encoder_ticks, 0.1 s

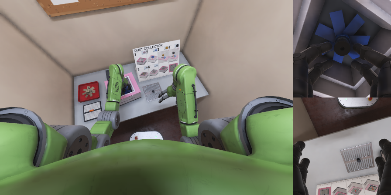R joints -5 -57 89 86 105 165 20, 347 -175 1032, 0 0 -100, 0 100 0, 126, tips 18 -74 147, 18 74 147, -18 74 147, -18 -74 147. L joints -4 -1 37 65 135 127 -82, 513 170 877, 0 0 -100, 76 -65 0, 36, tips 18 26 146, 18 -26 147, -18 -25 146, -18 26 147. Torso joints 800. Base. Camera 92 -3 1624, 41 -2 -91, -5 -100 0
1993,1403,3064,3022,3240,3925,2271,126,18,-74,147,18,74,147,-18,74,147,-18,-74,147,2007,2039,2471,2789,3586,3490,1114,36,18,26,146,18,-26,147,-18,-25,146,-18,26,147,800,0,0,2048

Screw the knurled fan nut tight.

1993,1403,3064,3022,3240,3925,2271,126,18,-74,147,18,74,147,-18,74,147,-18,-74,147,2001,2079,2419,2805,3582,3496,1457,36,18,26,146,18,-26,147,-18,-26,146,-18,26,147,800,0,0,2048
